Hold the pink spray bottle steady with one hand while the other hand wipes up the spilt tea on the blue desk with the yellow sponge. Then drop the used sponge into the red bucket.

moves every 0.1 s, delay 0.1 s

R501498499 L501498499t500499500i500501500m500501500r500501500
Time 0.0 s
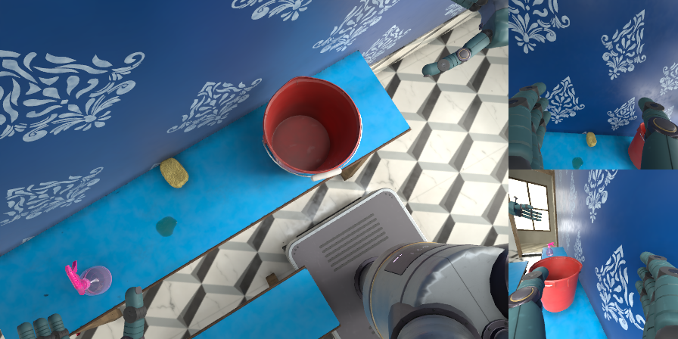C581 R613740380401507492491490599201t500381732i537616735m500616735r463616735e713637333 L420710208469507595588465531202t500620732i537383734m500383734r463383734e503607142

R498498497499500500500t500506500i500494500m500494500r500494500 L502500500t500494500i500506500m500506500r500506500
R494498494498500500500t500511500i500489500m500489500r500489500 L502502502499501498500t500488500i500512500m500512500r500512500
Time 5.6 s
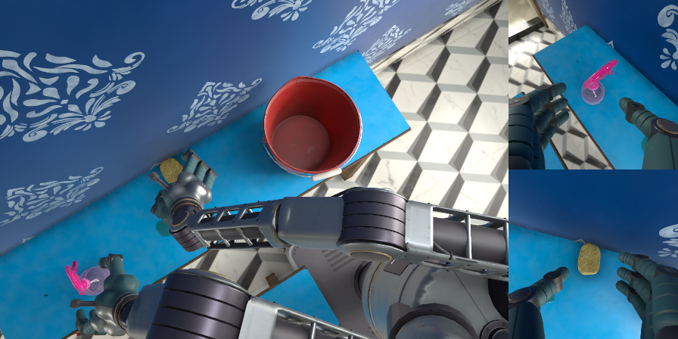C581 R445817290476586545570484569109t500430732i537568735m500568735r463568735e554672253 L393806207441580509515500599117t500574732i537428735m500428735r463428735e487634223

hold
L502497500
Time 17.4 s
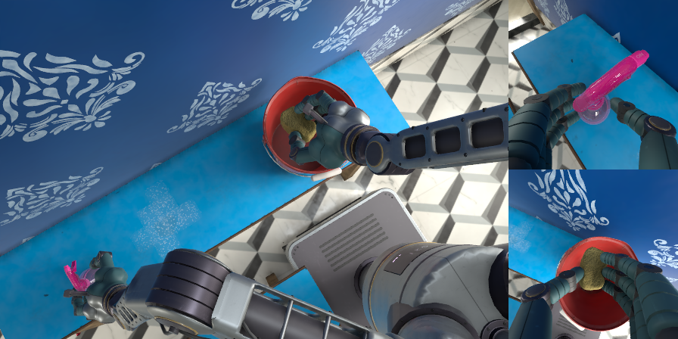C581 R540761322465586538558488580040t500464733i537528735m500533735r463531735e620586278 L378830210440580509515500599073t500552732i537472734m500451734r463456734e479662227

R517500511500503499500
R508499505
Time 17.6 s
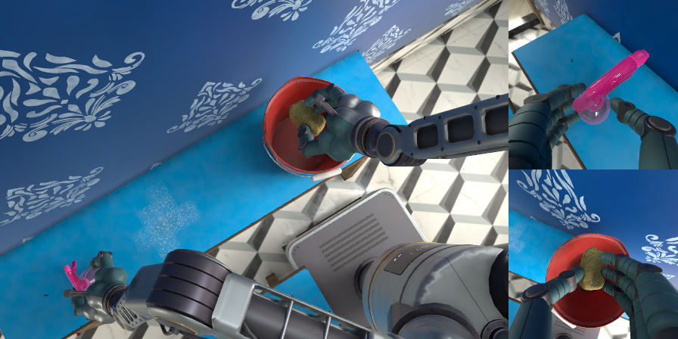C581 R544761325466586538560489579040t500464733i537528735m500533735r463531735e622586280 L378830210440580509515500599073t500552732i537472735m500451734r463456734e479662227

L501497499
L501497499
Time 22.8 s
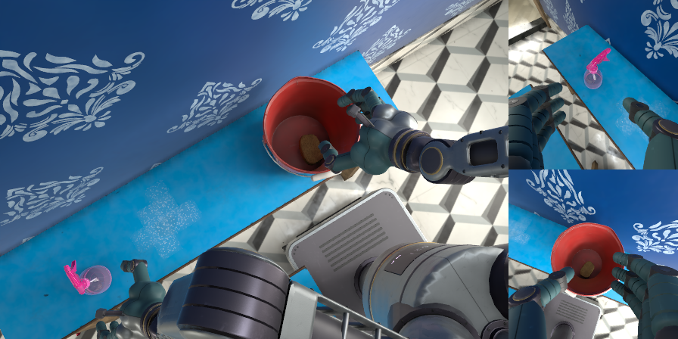C581 R558750315465586538559488580085t500442732i537555734m500556735r463555734e639575273 L413792205440580509515500599135t500583732i537420735m500419735r463420735e498620230

hold
L501498500
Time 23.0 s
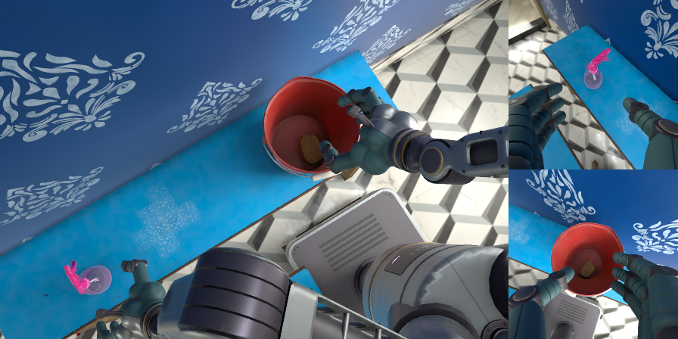C581 R558749315466586538560488580085t500442732i537555734m500556735r463555734e639575273 L413792205440580509515500599135t500583732i537420735m500419735r463420735e498620230

hold
hold
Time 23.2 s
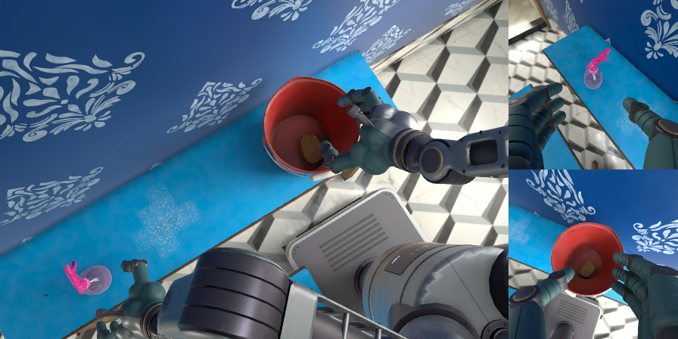C581 R558750315466586538559488580085t500442732i537555734m500556735r463555734e639575273 L413792205440580509515500599135t500583732i537420735m500419735r463420735e498620230

hold
hold
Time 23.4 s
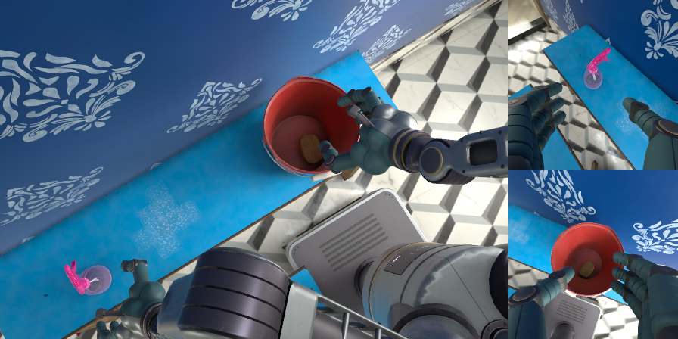C581 R558750315466586538559488580085t500442732i537555734m500556735r463555734e639575273 L413792205440580509515500599135t500583732i537420735m500419735r463420735e498620230

hold
hold
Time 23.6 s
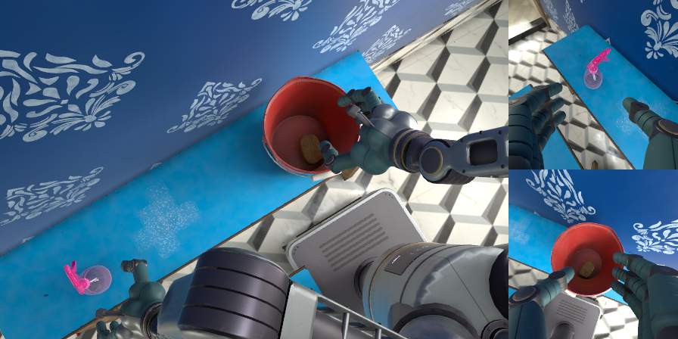C581 R558750315466586538559488580085t500442732i537555734m500556735r463555734e639575273 L413792205440580509515500599135t500583732i537420735m500419735r463420735e498620230

hold
hold
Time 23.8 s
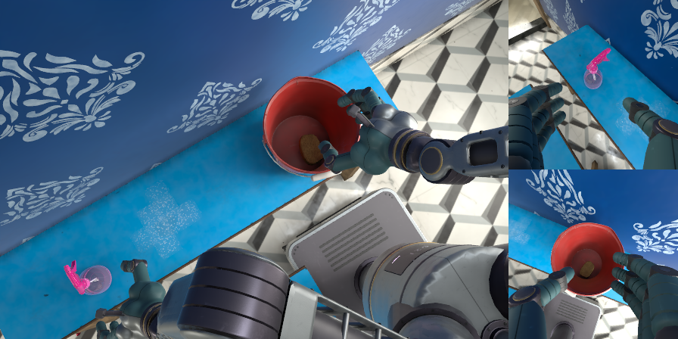C581 R558750315466586538559488580085t500442732i537555734m500556735r463555734e639575273 L413792205440580509515500599135t500583732i537420735m500419735r463420735e498620230

hold
hold
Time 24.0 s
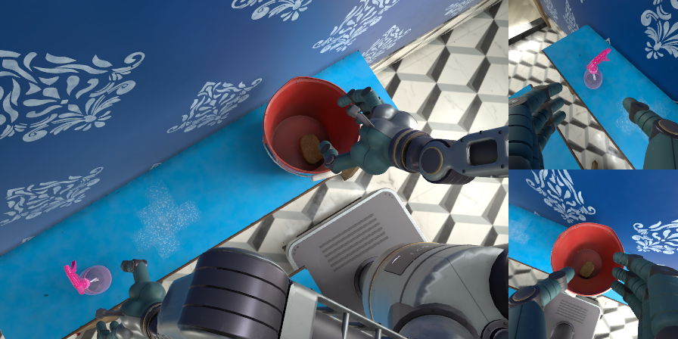C581 R558750315466586538559488580085t500442732i537555734m500556735r463555734e639575273 L413792205440580509515500599135t500583732i537420735m500419735r463420735e498620230

done
